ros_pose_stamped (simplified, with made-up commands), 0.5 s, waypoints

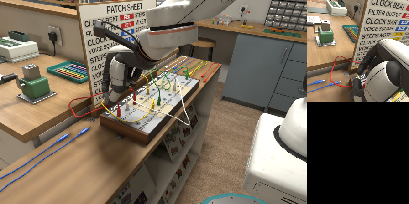R 578 207 134, 30 20 -93, 72 -68 9, 3, tips 24 49 155, 26 85 157, 9 62 105, -14 57 94, -30 56 85. Base. Camera 234 579 421, 40 -76 -51, -87 -50 6
pose: {position: {x: 0.5785, y: 0.2069, z: 0.1339}, orientation: {x: -0.899, y: -0.396, z: -0.184, w: 0.032}}
gripper: {position: 0.0026}
thumb: {thumb_x: 0.0242, thumb_y: 0.0493, thumb_z: 0.1550}
index: {index_x: 0.0255, index_y: 0.0846, index_z: 0.1566}
middle: {middle_x: 0.0090, middle_y: 0.0618, middle_z: 0.1053}
ring: {ring_x: -0.0140, ring_y: 0.0571, ring_z: 0.0938}
little: {little_x: -0.0300, little_y: 0.0556, little_z: 0.0845}
base: {forward: 0.0000, left: 0.0000, turn_left: 0.000}

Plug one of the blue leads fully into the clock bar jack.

pose: {position: {x: 0.6309, y: 0.2843, z: 0.1070}, orientation: {x: -0.957, y: -0.123, z: -0.261, w: 0.028}}
thumb: {thumb_x: 0.0242, thumb_y: 0.0494, thumb_z: 0.1549}
index: {index_x: 0.0254, index_y: 0.0846, index_z: 0.1566}
middle: {middle_x: 0.0087, middle_y: 0.0623, middle_z: 0.1059}
ring: {ring_x: -0.0141, ring_y: 0.0571, ring_z: 0.0942}
little: {little_x: -0.0295, little_y: 0.0556, little_z: 0.0845}
